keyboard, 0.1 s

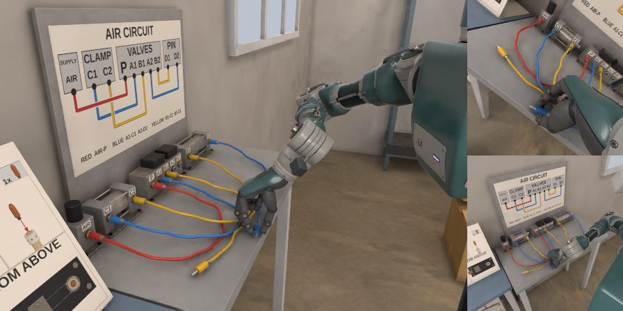R 46 439 682, -3 99 -12, -98 0 19, 12, tips 15 27 125, 24 53 126, 6 56 124, -10 41 65, -21 39 60. Base. Camera 454, 0 37 93, 100 0 0

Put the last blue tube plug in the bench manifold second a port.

> x2 middle 0 -1 0
